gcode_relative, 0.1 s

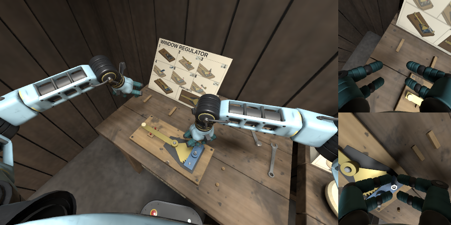R 402 -67 865, 6 -5 -100, 41 -91 6, 7, tips 19 -12 109, 19 12 109, -19 11 109, -19 -12 109. L 561 267 945, 49 -4 -87, 6 -99 8, 40, tips 19 28 112, 19 -28 112, -19 -28 112, -19 28 112. Base. Camera 129 14 1370, 62 10 -77, 17 -99 0

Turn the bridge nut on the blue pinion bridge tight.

T1 G91 G1 X-0.1 Y0.5 Z-4.2 A0.5 B0.5 C2.6 S7.4
T2 G91 G1 X0.0 Y0.0 Z0.0 A0.0 B0.0 C0.0 S40.1
